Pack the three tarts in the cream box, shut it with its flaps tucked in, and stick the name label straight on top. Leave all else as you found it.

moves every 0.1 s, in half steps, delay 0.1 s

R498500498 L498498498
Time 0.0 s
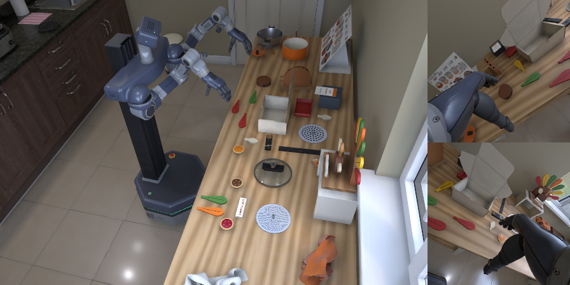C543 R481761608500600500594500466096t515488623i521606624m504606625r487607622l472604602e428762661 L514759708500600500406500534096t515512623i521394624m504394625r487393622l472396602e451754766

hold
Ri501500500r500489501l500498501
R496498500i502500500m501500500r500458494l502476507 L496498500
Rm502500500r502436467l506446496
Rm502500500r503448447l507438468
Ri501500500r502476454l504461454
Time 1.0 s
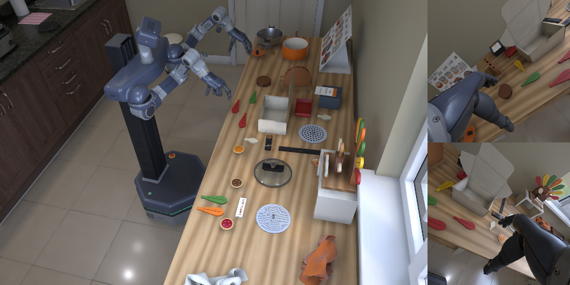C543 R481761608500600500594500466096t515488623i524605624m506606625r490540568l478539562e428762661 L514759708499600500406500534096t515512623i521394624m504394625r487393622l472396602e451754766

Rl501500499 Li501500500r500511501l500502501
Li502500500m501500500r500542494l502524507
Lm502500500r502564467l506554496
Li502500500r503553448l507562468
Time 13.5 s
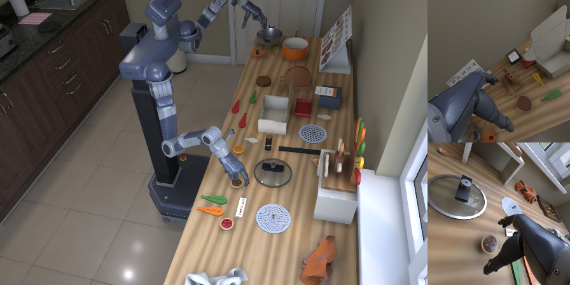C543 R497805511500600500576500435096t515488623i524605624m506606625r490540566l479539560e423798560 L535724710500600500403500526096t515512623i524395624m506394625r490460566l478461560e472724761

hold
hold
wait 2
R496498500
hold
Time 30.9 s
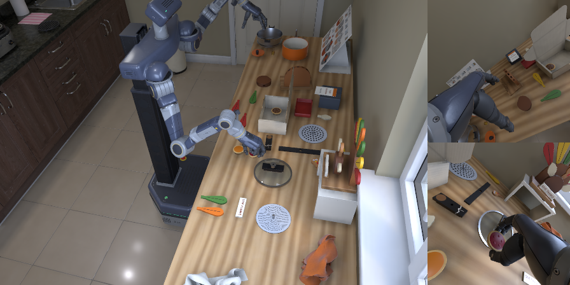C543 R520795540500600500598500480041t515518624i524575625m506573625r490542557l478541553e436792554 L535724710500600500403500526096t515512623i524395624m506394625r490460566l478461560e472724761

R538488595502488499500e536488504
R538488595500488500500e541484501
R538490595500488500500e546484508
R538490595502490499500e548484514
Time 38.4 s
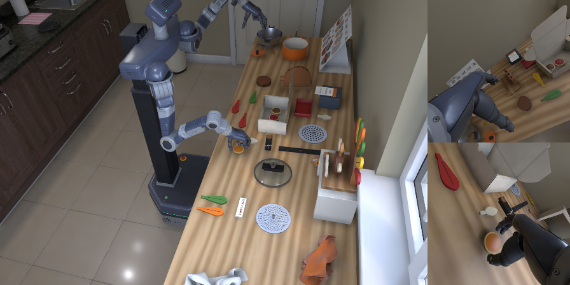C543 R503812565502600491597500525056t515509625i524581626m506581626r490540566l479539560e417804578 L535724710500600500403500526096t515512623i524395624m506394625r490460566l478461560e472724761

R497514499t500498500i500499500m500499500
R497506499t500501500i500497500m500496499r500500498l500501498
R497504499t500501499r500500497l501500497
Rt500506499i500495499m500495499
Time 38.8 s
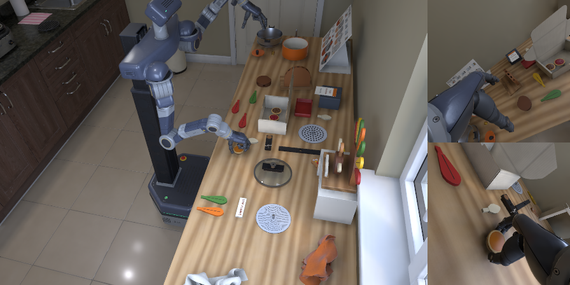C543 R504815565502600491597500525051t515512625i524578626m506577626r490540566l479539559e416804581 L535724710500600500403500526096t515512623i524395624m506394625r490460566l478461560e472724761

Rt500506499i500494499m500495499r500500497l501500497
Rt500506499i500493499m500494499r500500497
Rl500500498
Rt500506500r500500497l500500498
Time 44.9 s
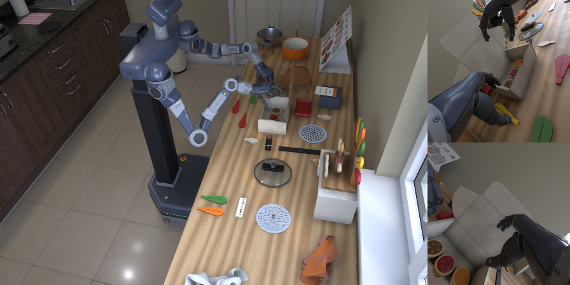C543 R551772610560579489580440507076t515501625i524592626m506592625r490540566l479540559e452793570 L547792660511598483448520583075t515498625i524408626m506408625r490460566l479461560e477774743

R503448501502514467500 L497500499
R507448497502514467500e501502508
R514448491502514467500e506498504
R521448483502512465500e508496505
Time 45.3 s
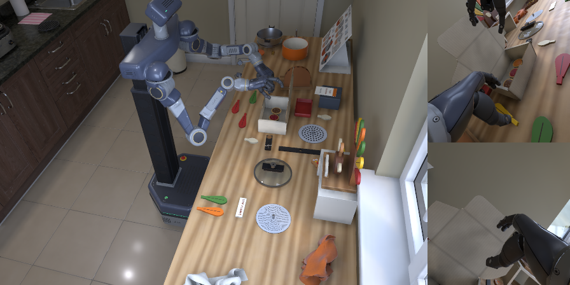C543 R553760610577561483562421498076t515501625i524592626m506592625r490540566l479540559e450795574 L547793660511598483447521582075t515498625i524408626m506408625r490460566l479461560e477775742

R535454474502512465500e511494502
R550464462504512466500e519490499
R552482461503510475500e518488497
R540500470501506487500e513490495
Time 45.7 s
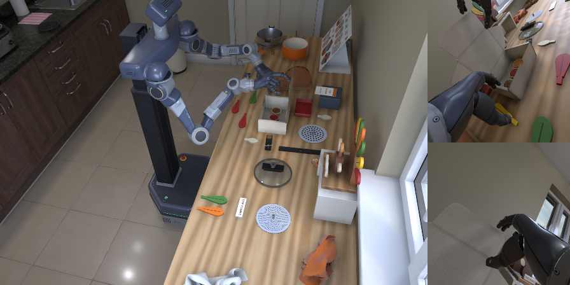C543 R563751603588541476540409491076t515501625i524592626m506592625r490540566l479540559e453793574 L547793660511598483447521582075t515498625i524408626m506408625r490460566l479461560e477775742

R523504481
R507504489
R499500496
hold
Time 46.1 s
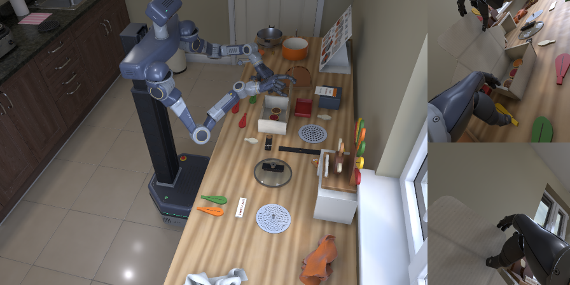C543 R568751600589538475537407490076t515501625i524592626m506592625r490540566l479540559e455792573 L547793660511598483447521582075t515498625i524408626m506408625r490460566l479461560e477775742

hold
R497498499
hold
L497498497
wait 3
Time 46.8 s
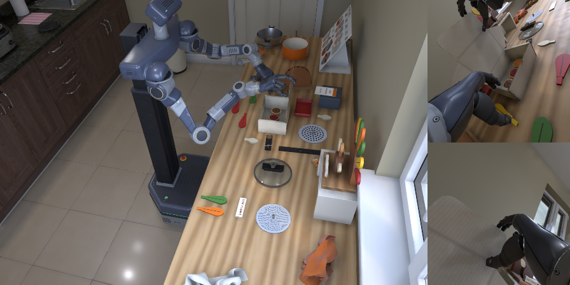C543 R568751600589538475537407490076t515501625i524592626m506592625r490540566l479540559e455792573 L547793660511598483447521582075t515498625i524408626m506408625r490460566l479461560e477775742

R499514496498500490500 L494514496
R500530496495500481500 L493528492
R497530497493500475500 L495524493
R491520499493500471500 L499514496
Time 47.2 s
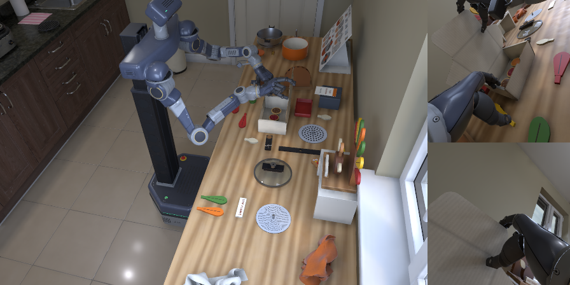C543 R568755600592528474527404493077t515501625i524593626m506592625r490540566l479540559e452793573 L546797659511598483447521582075t515498625i524408626m506408625r490460566l479461560e476776741

R488520502492500469500m500499500 L497510499
R490524502491500471500t500507501i500493501m500495500r500500499l500500499
R486528503495498481500t500515500i499488501m500491499r500500497l500500497 Lm501500501
R478532504496500489500t501518500i499485502m500491499
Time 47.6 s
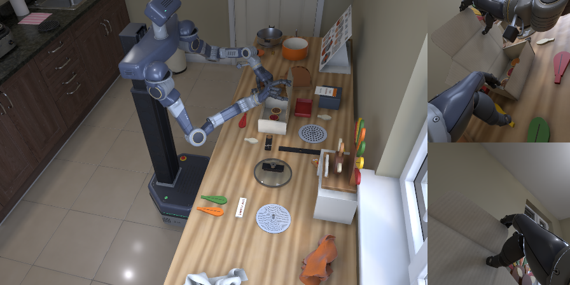C543 R565757601596506473505400498076t515504625i524599624m506590625r490540565l479540559e450794572 L546797658512598482447522582076t515498625i524408626m506407624r490460566l479461560e475778741

R469542508t501514499r500500497 L499508498
R463556510t500501500i499486502m500496500r500500497l501501498
R464562507t499483499i500493501m501505501r500500502l500500502
R466560506501500504500i501497500m501508500r500500502l500500502 Lm501501502
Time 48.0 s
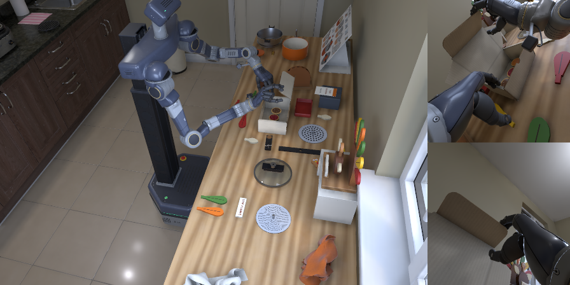C543 R557765603596502473502400500057t516517625i523592625m506586625r490540562l479540556e444797572 L546797659513597482447522582076t515498625i524408626m506407624r490460566l479461560e475778740

R472554506504500511500m501507500 Lm500500502
R478544504505500519500m500504500r500500502l500500502
R484534502506502528500m500501500
R485526501508502533500
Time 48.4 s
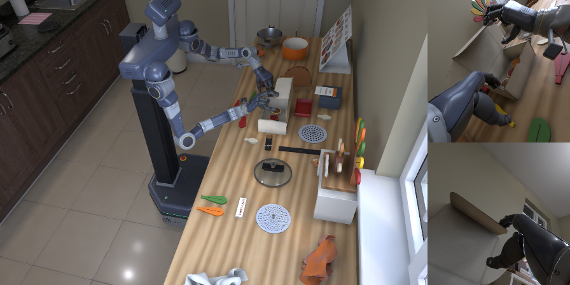C543 R552775604596512474512401497078t515502624i524594625m507596625r490540565l479540559e435800574 L546797658513597481447522582076t515498625i524408626m507408625r490460566l479461560e475778740

R485518501508500533500i499495501m500497500l500499501 L497506499501500504500
R487504501509500531500 L498502501499496503500
R489470500508500527500i499494501m500496500 L502486506493486498500
R490436497506500521500m500496500 L508466514485478493500
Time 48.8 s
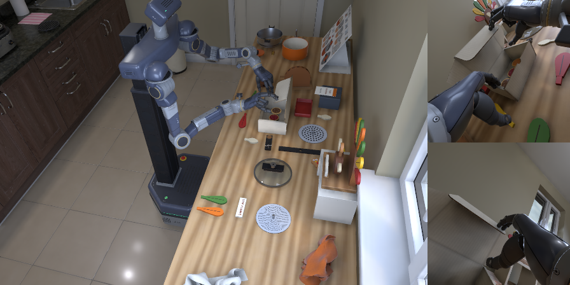C543 R549778605590536475535407490078t515501624i524593625m507594625r490540566l478539560e428803579 L546797659513597480445524580076t515498625i524408626m507408626r490460566l479461560e474778740

R494414483508496521500m500498500 L527454526481474490500
R498412467509492522500 L551454532481474490500m500500499e494504500
R501442446509492522500i500500501m500501500 L565456531481474488500e507498497
R504478426508492521500i500503500 L571454524482472487500
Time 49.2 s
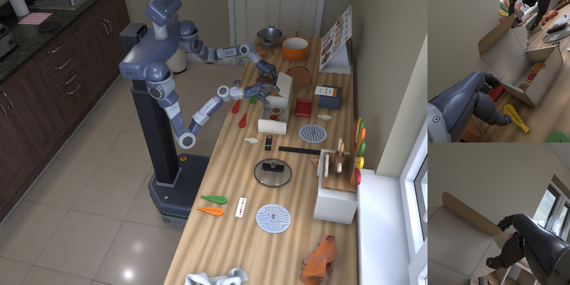C543 R548761600584551481550414487074t515501624i523589626m507592625r490540566l478539560e436801577 L555787664525592470433539563076t515498625i524408626m507408626r490460566l479461560e469781740

R508496409509494518500e503488458 L572452515484472487500
R516502402510496515500e505484451 L573452507485474484500
R530510405510500515500e518478451 L578454496485474484500
R545518416512504515500e530474454 L579458489485472484500
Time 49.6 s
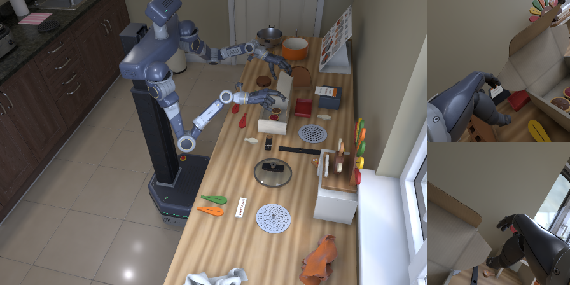C543 R551761580576563488561423483076t515501624i523592626m507592625r490540566l478539560e438798568 L573776667541585465427553543076t515498625i524408626m507408625r490460566l479461560e474781737

R557524436511506513500e538470464 L575468482488470485500
R561526453511506511500 L566480477489468487500
R558526472510508509500 L558488472489466487500
R550526485511510507500 L546494470492468490500
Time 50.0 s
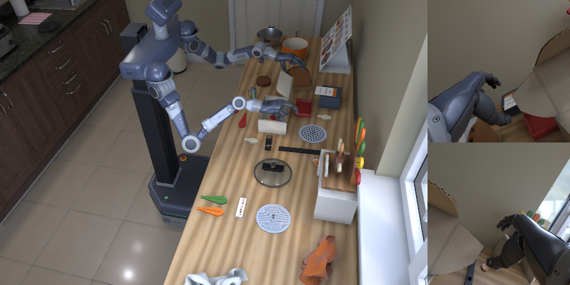C543 R564767567569572490568431474076t515501624i523592626m507593625r490540566l478539560e446792560 L590770663556577469425563520076t515498625i524408626m507408625r490460566l479461560e484782727

R528516496 L525498480495480493500
hold
L496498501
hold
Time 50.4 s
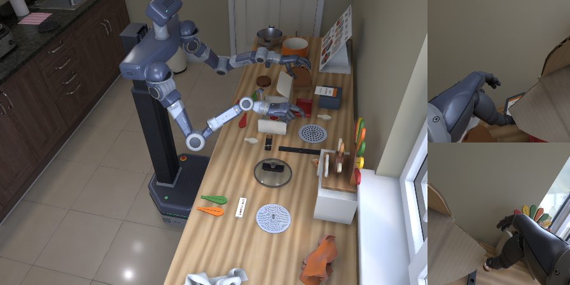C543 R570770566567574491568434469076t515501624i523592626m507593625r490540566l478539560e451789560 L596770660563573473426566509076t515499625i524408626m507408625r490460566l479461560e487786716

hold
R500500500
L499502498
hold
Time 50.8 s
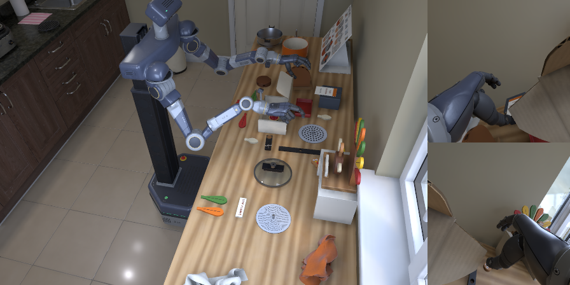C543 R570770566567574491568434469076t515501624i523592626m507593625r490540566l478539560e451789560 L595770660563573473426566509076t515499625i524408626m507408625r490460566l479461560e487786716

hold
hold
hold
R504500511 L498498490
R509500522 L497498480
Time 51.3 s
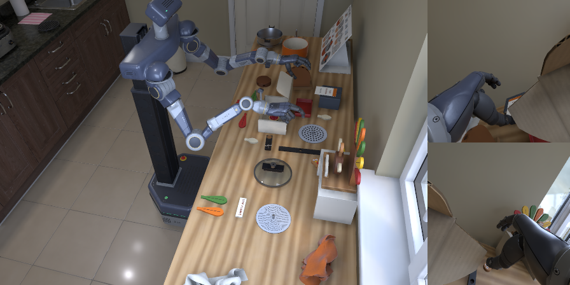C543 R570770566567573491568434469076t515501624i523592626m507593625r490540566l478539560e451789560 L596770660563573473426566509076t515499625i524408626m507408625r490460566l479461560e487786716

R500498523 L488498481
R487498522 L478500487
R472498523504496500500 L465500492496504501500
R461500528511492500500 L453500494491508505500
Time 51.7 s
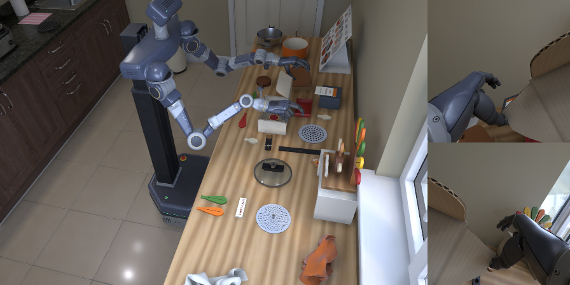C543 R569770571567574491568434469075t511502624i523592626m507593625r490540566l478539560e452789562 L593770657562573473426566509075t511498624i524408626m507408625r490460566l479461560e486787714

R457504533515490501500t507499501 L445502491486510509500t506502500
R458506542520488503500t509499501 L444504483483512513500t508502500e477510513
R469506548524486506500t511499501 L450506474483514517500t510502501
R482508548523484509500t510499501e498498494 L461510470486516520500t509501501
